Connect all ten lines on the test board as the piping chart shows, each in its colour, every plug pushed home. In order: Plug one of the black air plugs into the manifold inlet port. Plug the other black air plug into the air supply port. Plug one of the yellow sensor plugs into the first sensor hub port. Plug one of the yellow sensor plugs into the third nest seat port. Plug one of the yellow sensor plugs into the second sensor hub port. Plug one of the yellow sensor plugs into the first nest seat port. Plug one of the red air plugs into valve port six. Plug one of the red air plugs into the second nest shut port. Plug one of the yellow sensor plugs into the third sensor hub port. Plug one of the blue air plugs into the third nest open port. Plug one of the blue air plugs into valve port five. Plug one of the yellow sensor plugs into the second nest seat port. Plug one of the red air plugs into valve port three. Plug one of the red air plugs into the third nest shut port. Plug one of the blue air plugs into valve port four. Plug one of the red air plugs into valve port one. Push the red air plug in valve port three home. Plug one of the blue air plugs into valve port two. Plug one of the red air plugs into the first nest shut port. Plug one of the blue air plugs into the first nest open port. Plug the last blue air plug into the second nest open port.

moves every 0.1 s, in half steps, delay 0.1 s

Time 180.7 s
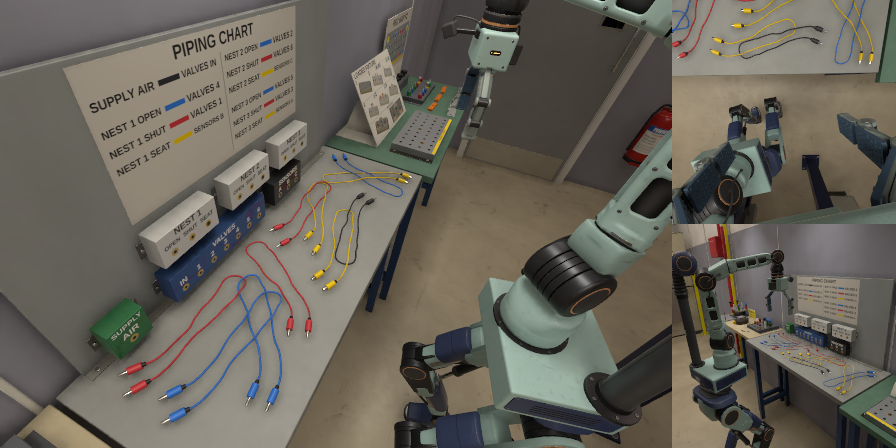C543 R577578420500600500519500598138e638529361

hold
B503499494
B510497480
B518494462
B525492449
B528491443
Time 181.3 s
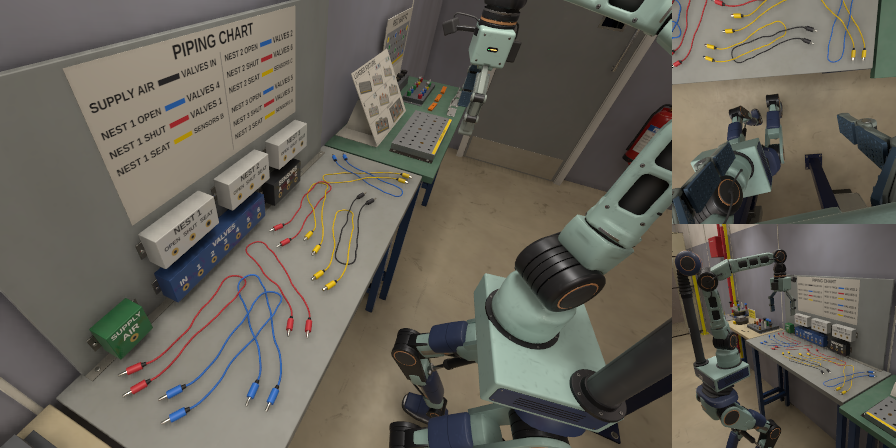C543 R578578427500600501527500596138e636529362

B528491444
B524492452
B516494466
B506498485
hold
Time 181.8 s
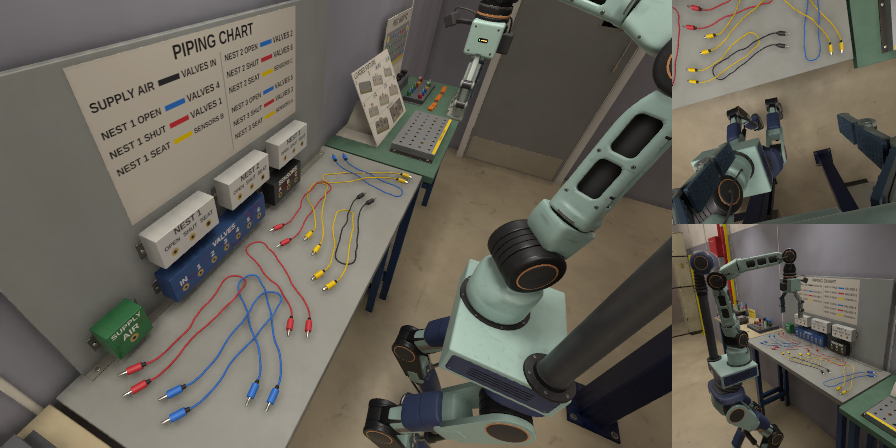C543 R581578440500600500542500591138e626529367

hold
hold
hold
hold
R491504507502508502460
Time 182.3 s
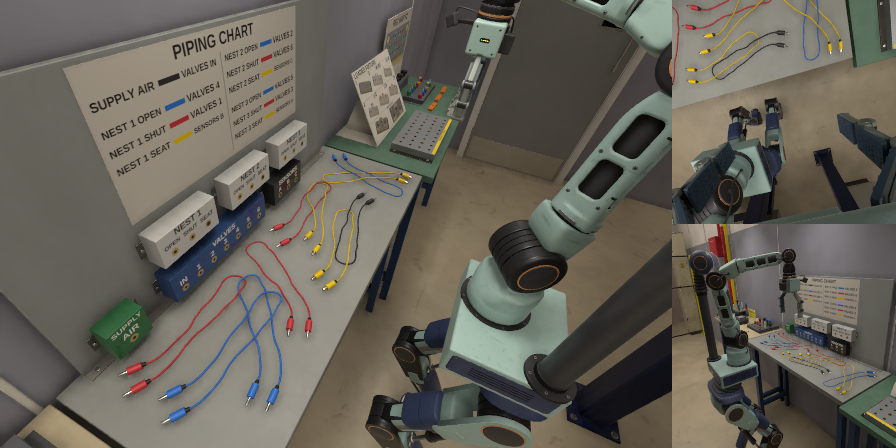C543 R582578440500600500543500590138e626529367

R483512514502516502460
R474520522504530504460
R463530529507546509460
R461542532509558511460
R457552534511566511460
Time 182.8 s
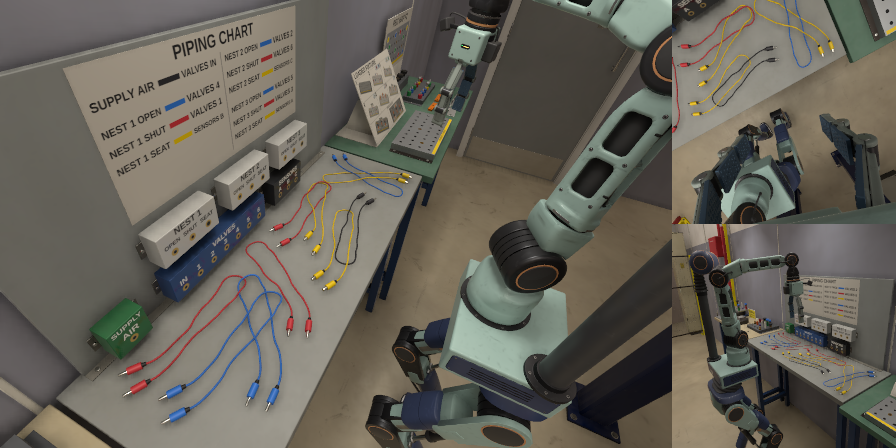C543 R575583446496600505567499574095e620527366

R455558534513570511460
R457562532515572509460
R457568528517572508466
R460570524518570504500
R460576524518570502500
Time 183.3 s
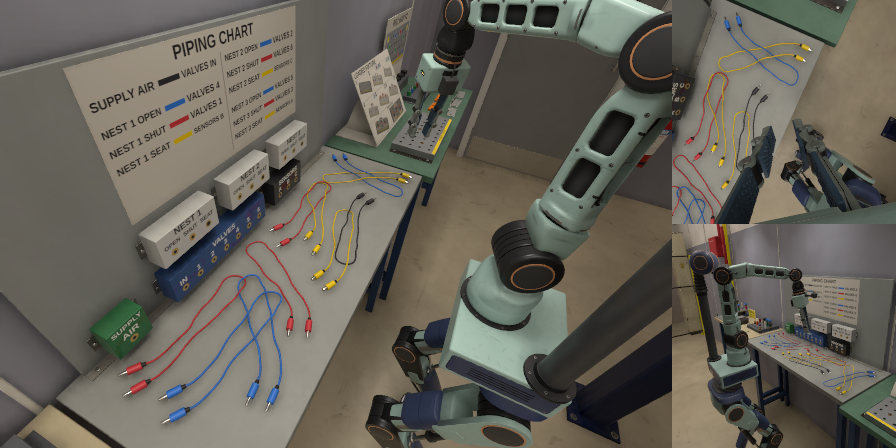C543 R563601454496598521599500517024e611526364

R460580522516568501500
R460584520516566500500
R460588520516564498500
R460592518514558495500e372524516
R462594517511554495500
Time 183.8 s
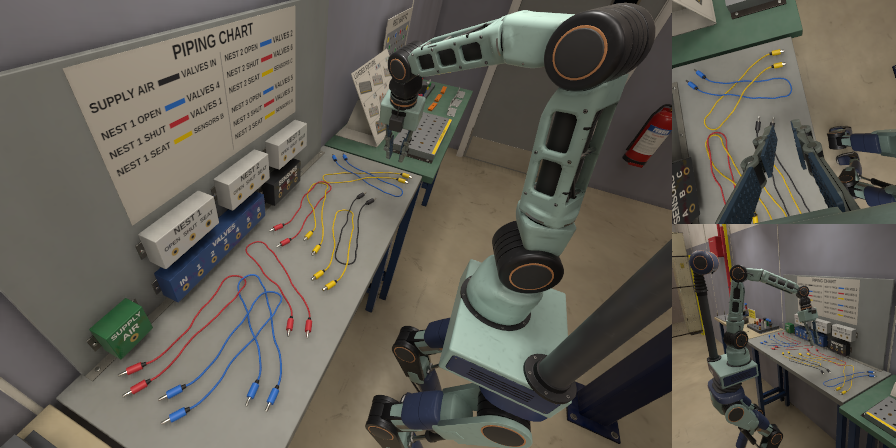C543 R553621460513594531592500461024e588527368

R464588515509544495500
R471582513508534497500
R475570510506526499500
R479560508504518498500
R483552506502510500500
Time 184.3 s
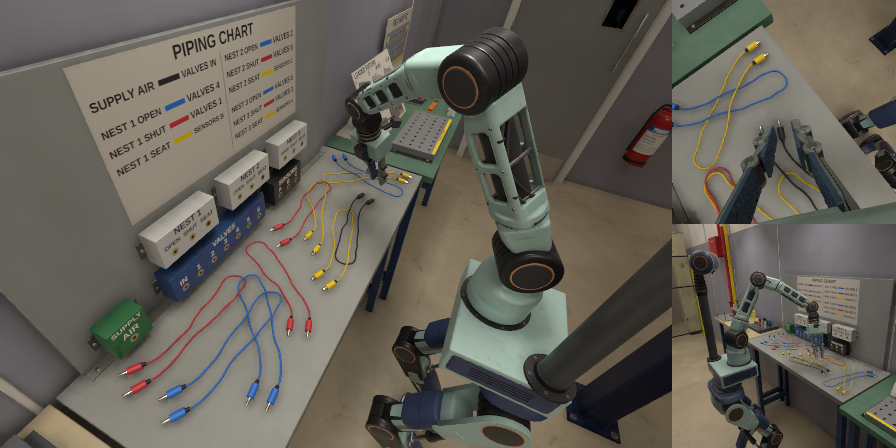C543 R544645464529591529570501428024e556539374

R485542507
R489532505
R494524503
R496514500
R498504500
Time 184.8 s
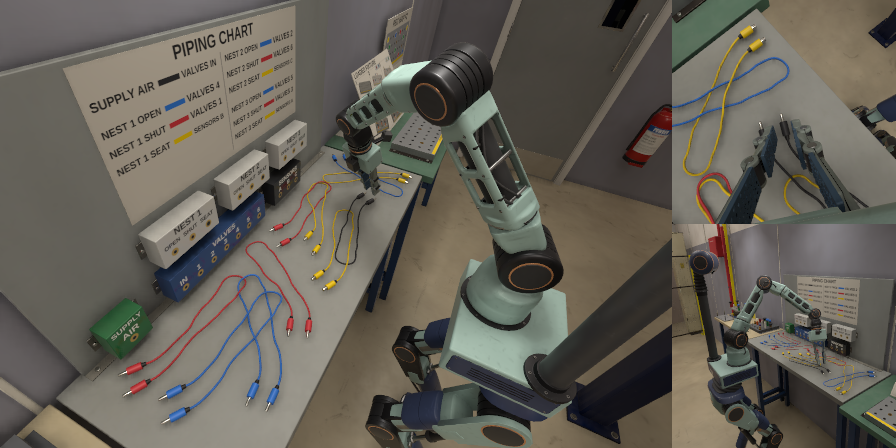C543 R541656466531591529566501425024e548545377

hold
R500500500
R500504500
R500518502500498498500
R502536504500496498500
R501542506
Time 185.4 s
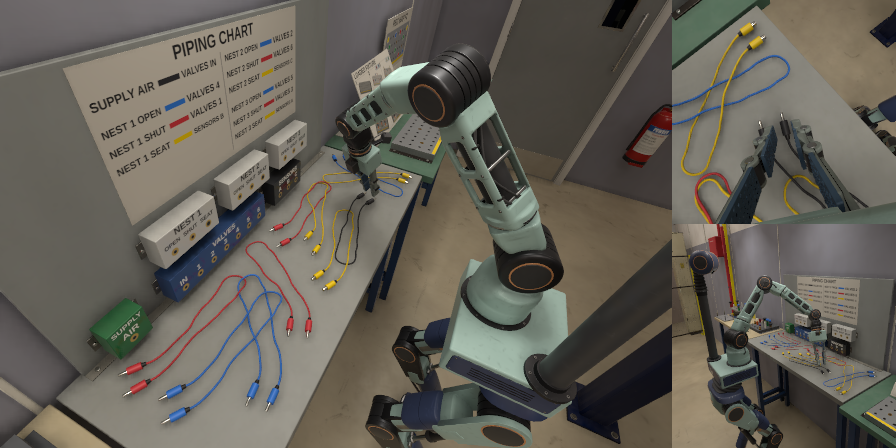C543 R541658466531591529567501426025e547547378

R502540504
R500532502
R500526498
R498516500
R500510500
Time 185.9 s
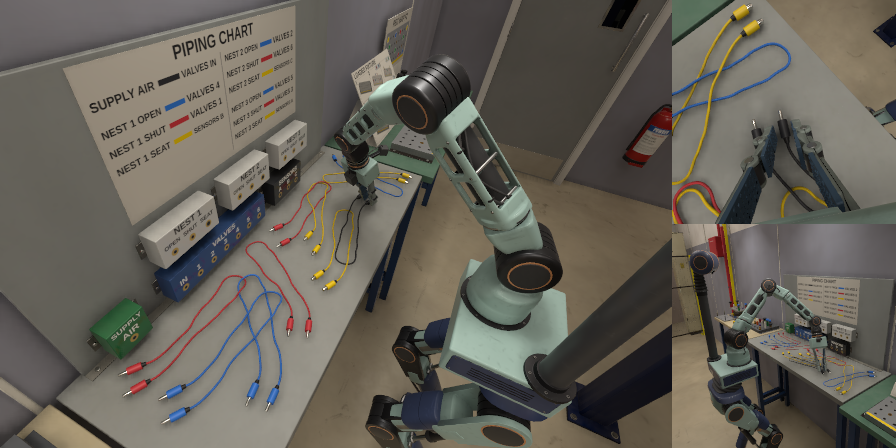C543 R541668467531590529568501426024e543551381

hold
R500500500
R500500500500498500490
R500500500500498500476
R500500500500500500500
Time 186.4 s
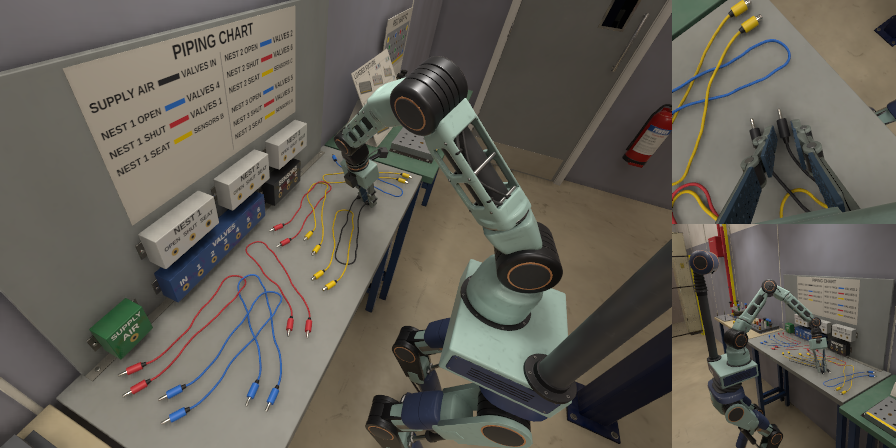C543 R541669467531591529568501426024e542552381

hold
hold
hold
hold
hold
R500484500
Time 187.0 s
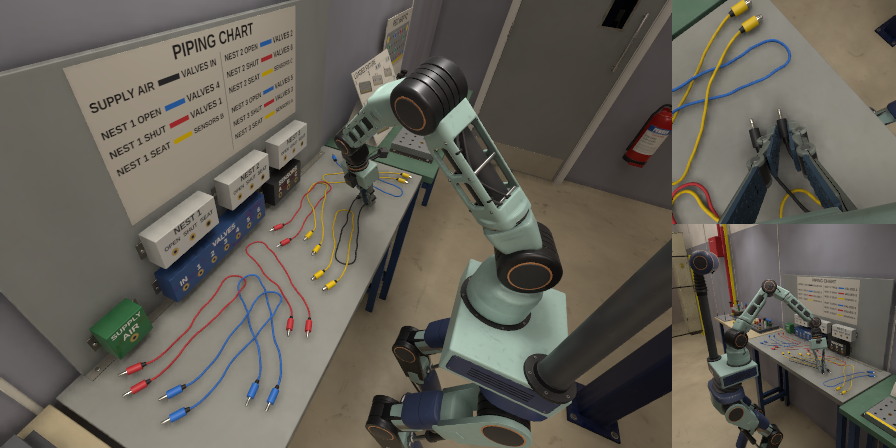C543 R541669467531590529568501427014e542552381

R498466500
R498438498
R497416494
R493398485498494500500
R486388475500488500500
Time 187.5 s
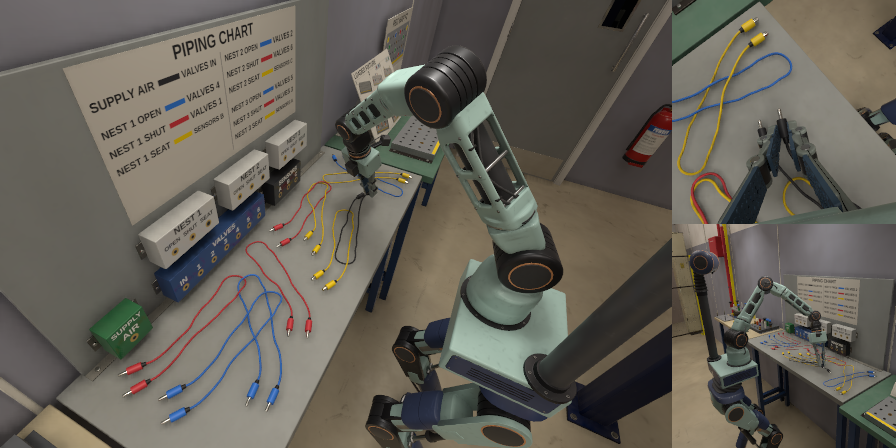C543 R540659466530591530568501427014e548546377

R480390460500480498500
R471394445500472498500
R464404432498468498500
R459416424498464498500
R448426415500460498500
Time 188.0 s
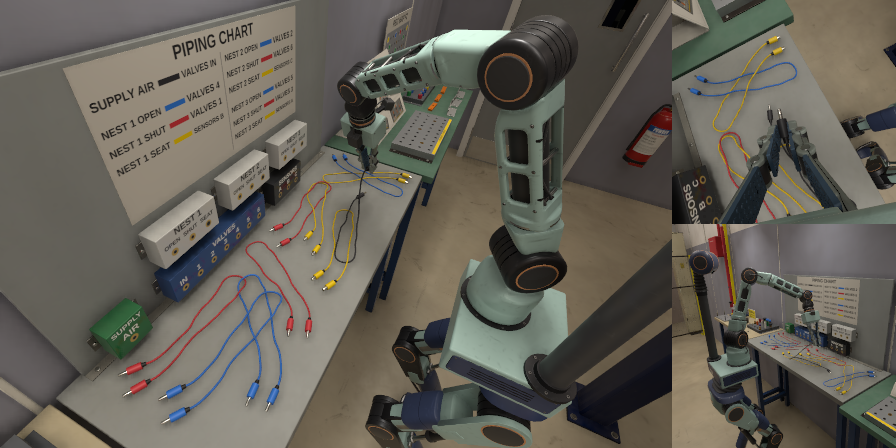C543 R534627454523591536582502443014e569532365

R445436406500458498500
R443448402498458498500
R439458400498456498500
R435468397498454498500
R433478397500452500500
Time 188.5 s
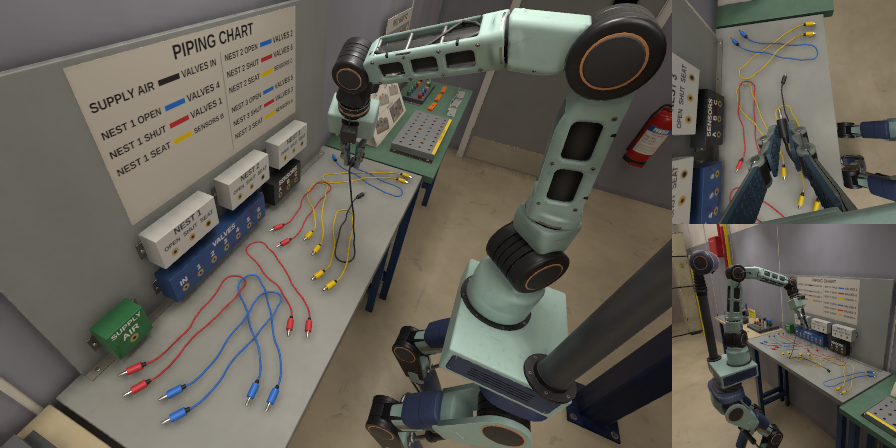C543 R518610428508590542598501480014e589526361

R431488399498452500500
R429494399498452500500
R425504399498452500500
R425512399500452500500
R425522401500452502500
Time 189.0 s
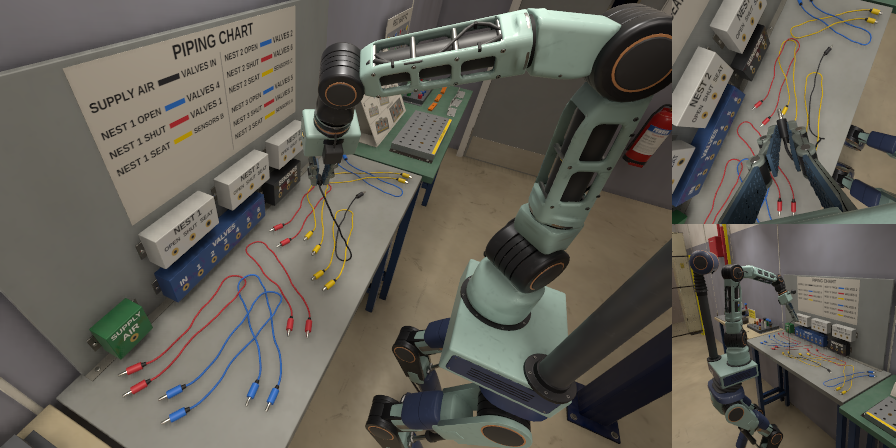C543 R499607400489590542597500525014e591526359

R422530406498452502500
R420538412498454502500
R418548416498456500500
R419556424498458502500
R420564434498460502500
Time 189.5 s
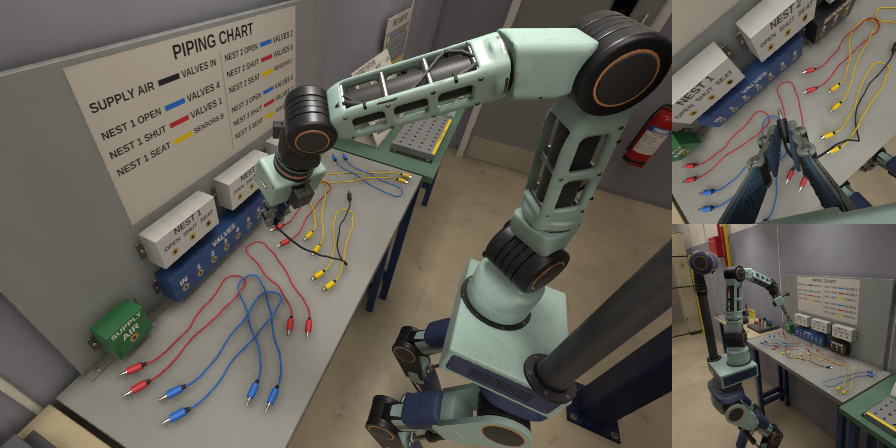C543 R477616375473591533577499564014e580528352

R423574445500462502500
R422582453500466502500
R427584467498470502500e429538481
R434586480498474502500
R440584492498482504500
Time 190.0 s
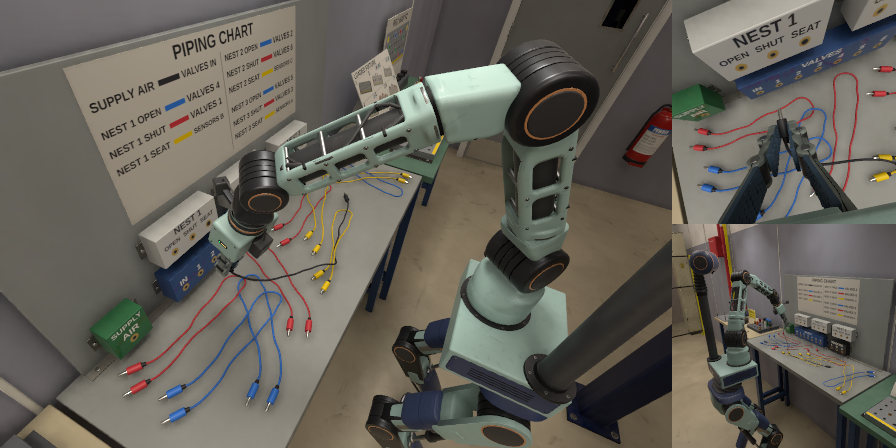C543 R456637360464591522551499586014e561536345

R447578503500490504500
R461564506500494502500
R471550507
R481536510
R487526507
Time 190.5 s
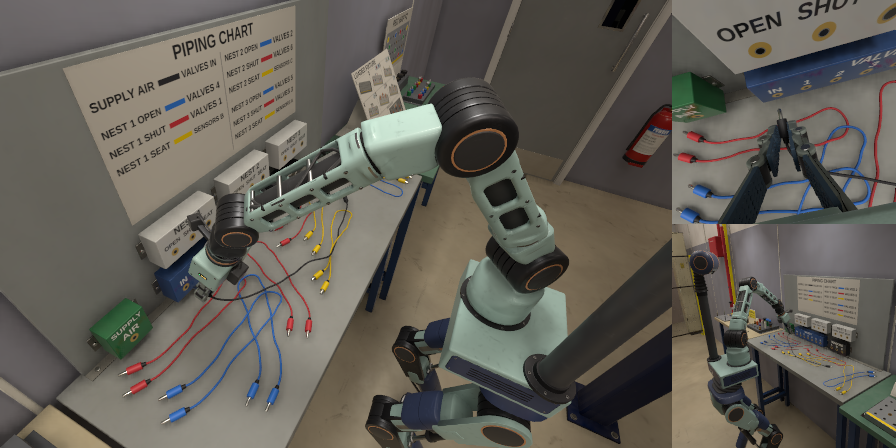C543 R444655359461590518542500591014e545547345

R494512503
R498504502
hold
hold
hold
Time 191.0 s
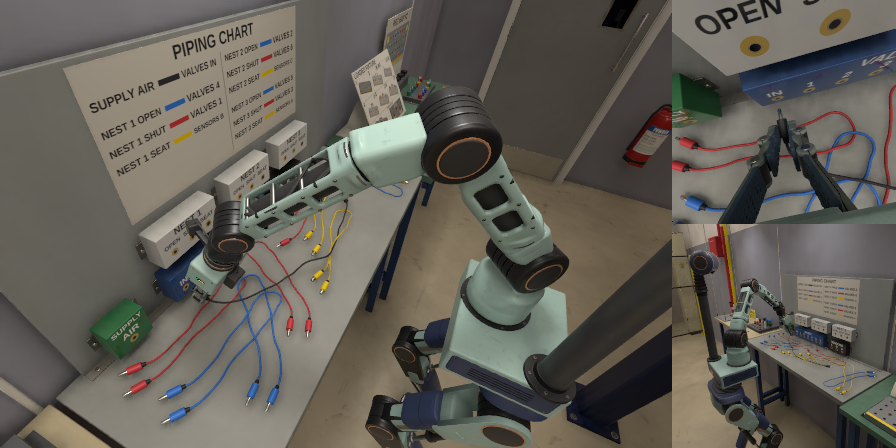C543 R441660360461590518542500591014e542549345

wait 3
R493500505
R487500511498502500500
R487500509
R489500505
R490500503
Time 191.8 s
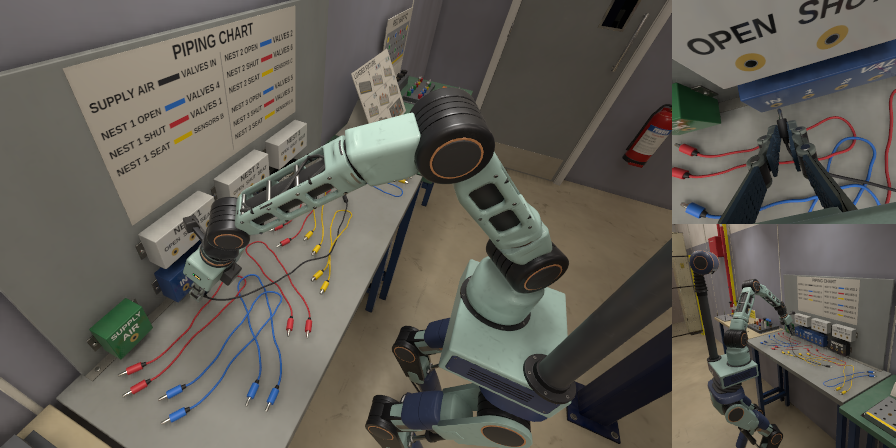C543 R439660362461591517543501590014e541550346

R489500505
R489500505
R487500505
R483500508
R479500512500500502500
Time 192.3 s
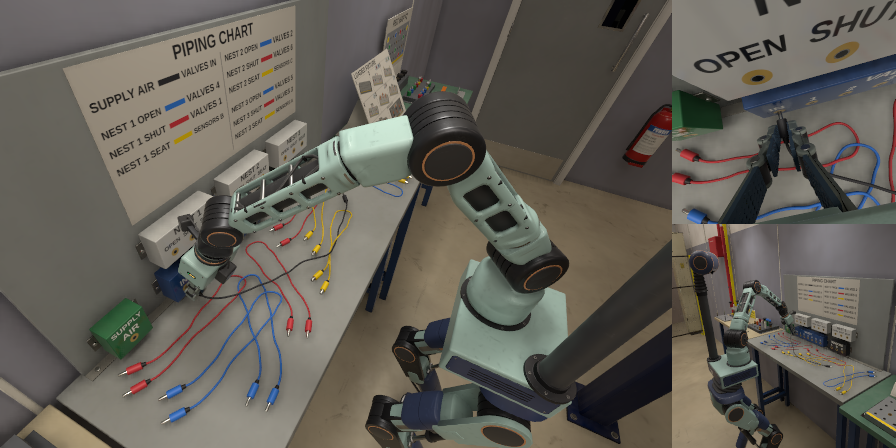C543 R436660362461591517542501591014e539552347

R479500512
R475500514
R475500514
R481500510
hold
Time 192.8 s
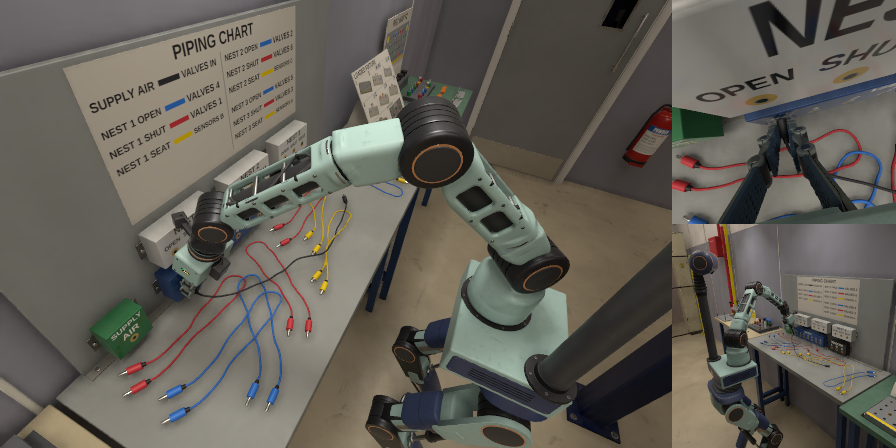C543 R434660364463591517542501591014e537554349

hold
R489500505
R500500502
R504500500
R506498499
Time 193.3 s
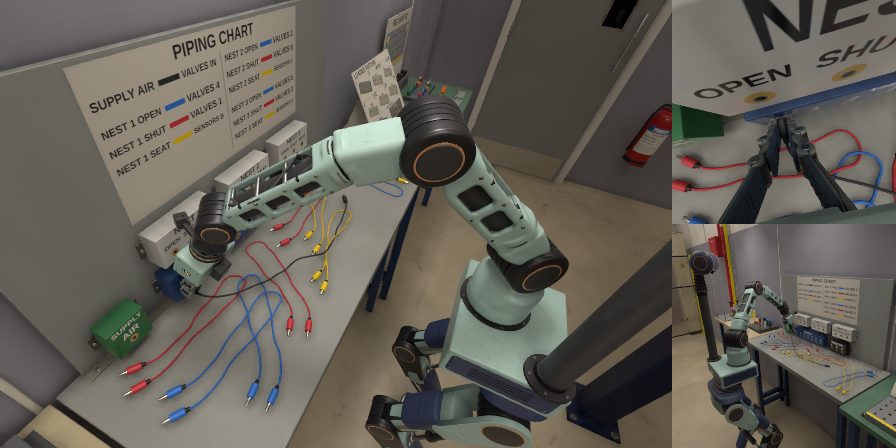C543 R434660364461590517542501591014e537554348

R506498499
hold
hold
R506498499500500498511
hold
hold
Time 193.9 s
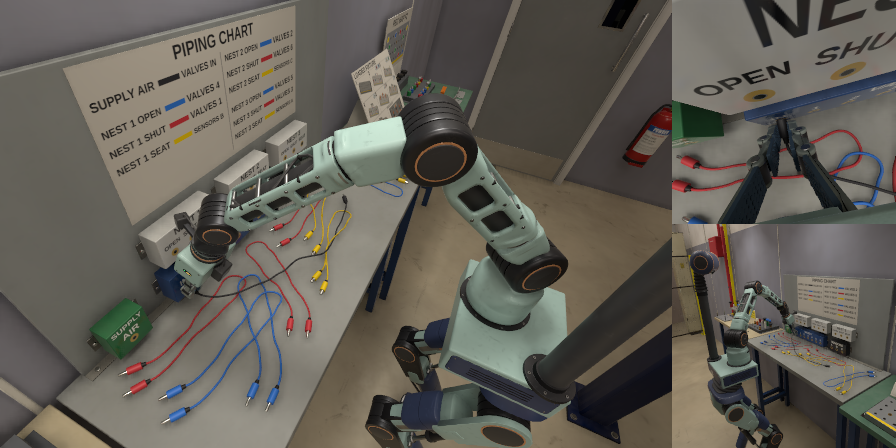C543 R434660364461590517542501591016e538553348

hold
hold
hold
R504494498
R511480495
R523458494
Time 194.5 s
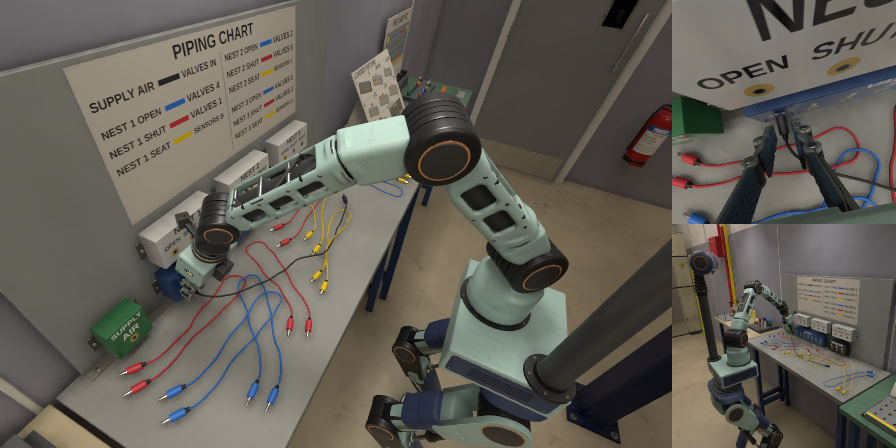C543 R435659363461590517542501591025e539552348

R539438494
R558430507500504500500
R576434529500514500500
R583448552500520500500
R584464570500524498500
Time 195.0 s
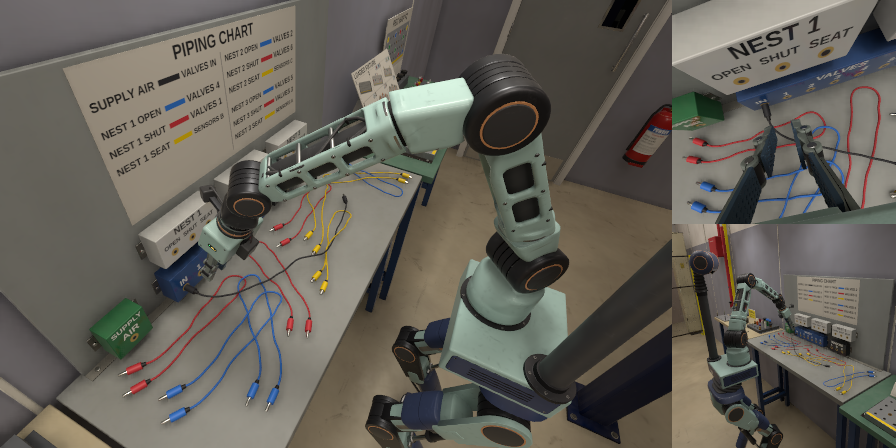C543 R451642367461590520548501588025e554540348

R582478584500526498500
R582488592500528498500
R581496598500530498500
R575502597500530498500
R573508597500530498500
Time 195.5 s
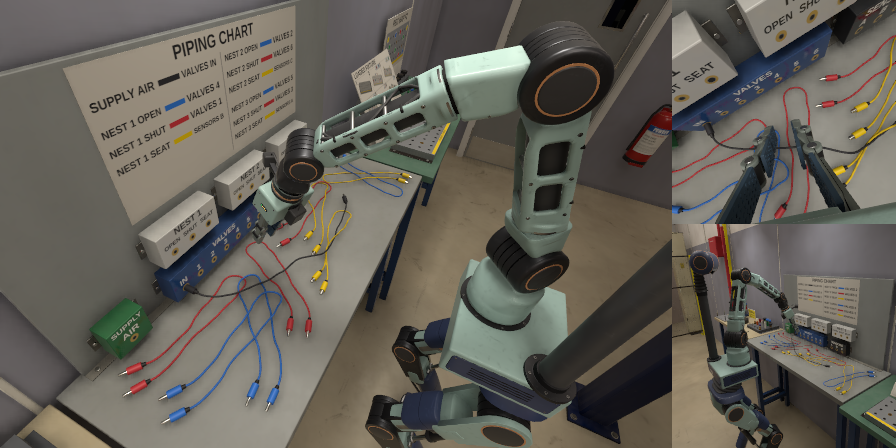C543 R473638391467590528568502573025e570531354

R573510601502532498500
R569512599502532498500
R569516601500532498500
R569518601500530498500
R567522601500530498500
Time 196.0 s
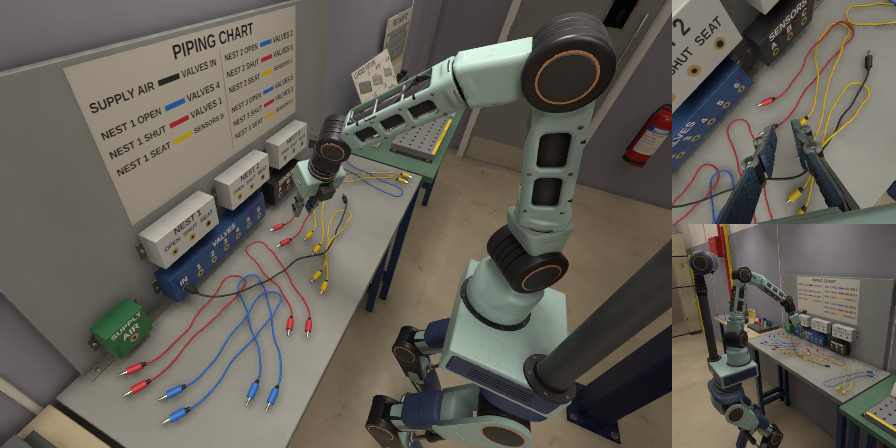C543 R491641416477590536586501552025e574530359

R565524603500530500500
R565526603500528500500
R561526598502526498500
R559528596502524498500
R554530591502522500500
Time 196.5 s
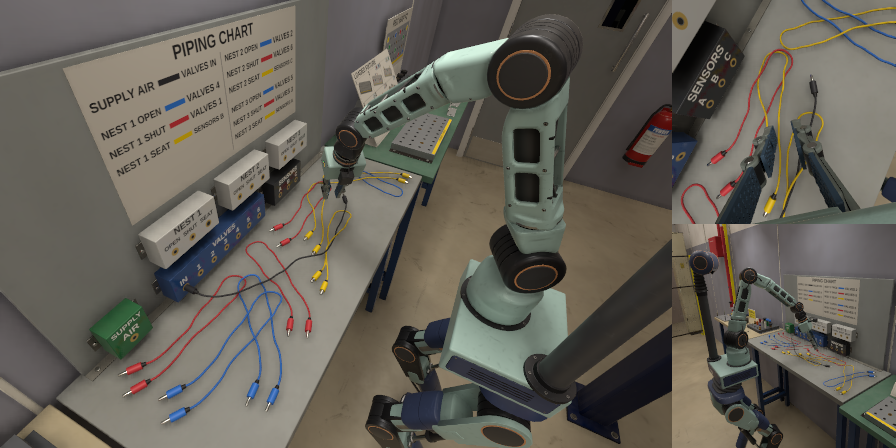C543 R510647444488591540596501527025e569532366

R547528581500520500500
R537524560500514500500
R526520545502508500500
R515516528
R509514515
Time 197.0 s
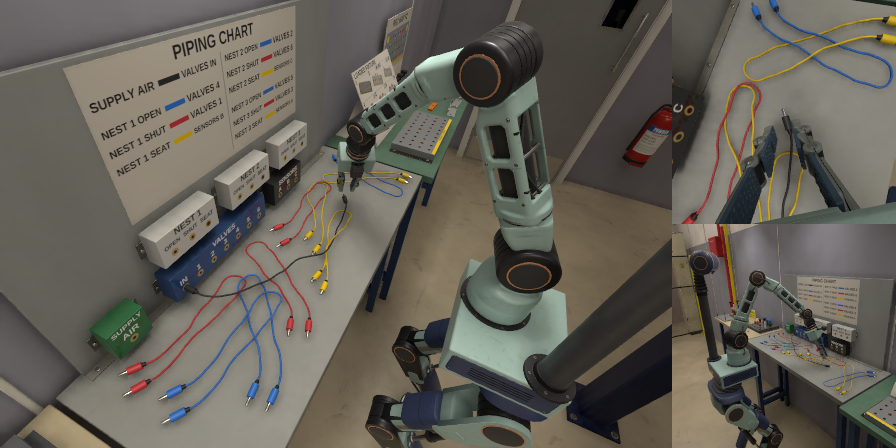C543 R522655464495591542599501511025e562537376

R503510508
hold
R500500500
hold
hold
R498518502500496500500
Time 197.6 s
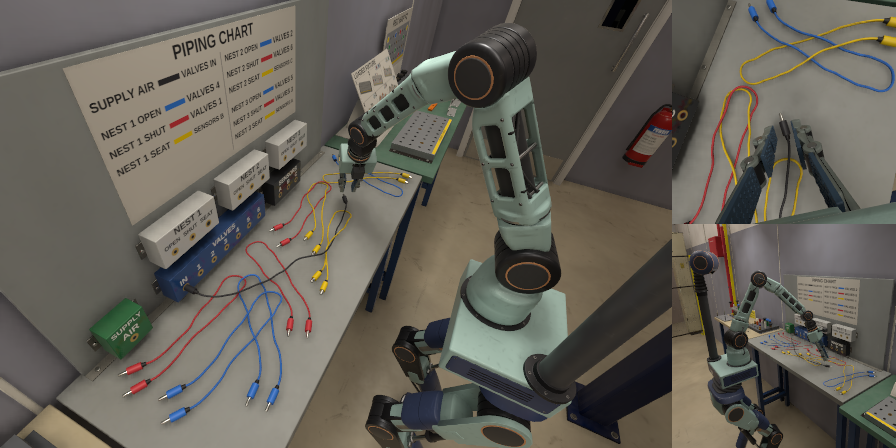C543 R523657466494591542599501512025e561538378

R498536504500490500500
R498542504500492500500
R500538502500494500500
R500532500
R500524500
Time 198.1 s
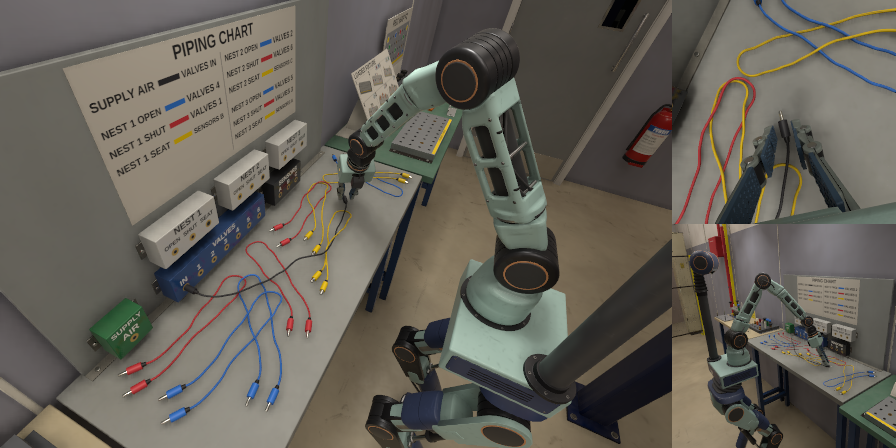C543 R523666466492591542598500518025e558540382

R498516500
R500510500
R500504500
hold
R500500500500500500490
R500500500500500500490
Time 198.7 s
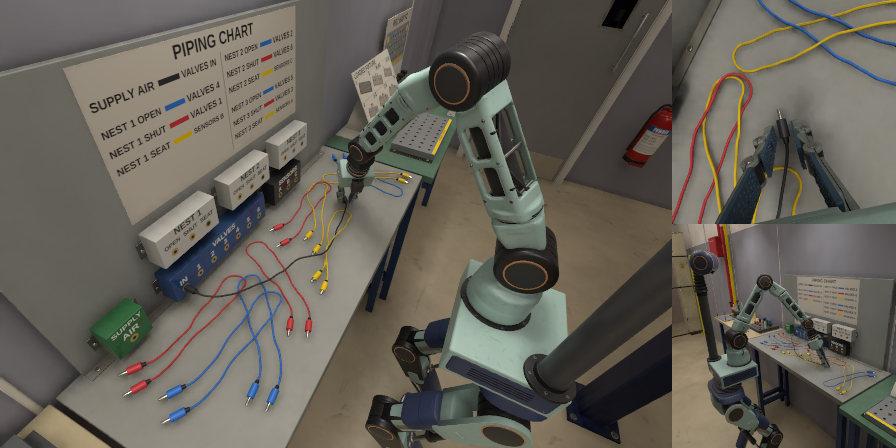C543 R522669466492590542598500518025e556542384

R500500500500500500490
R500500500500500500483
hold
hold
hold
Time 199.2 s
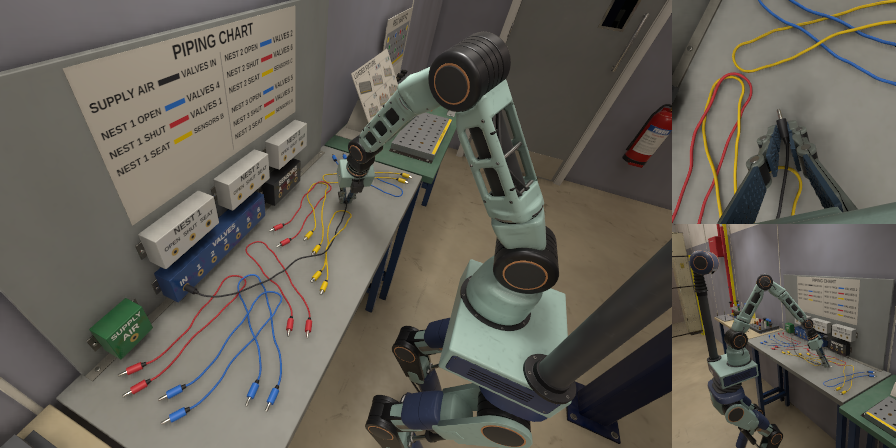C543 R522669466492591542598500518014e556542383

hold
hold
hold
R500484500
R500466498
R497440492
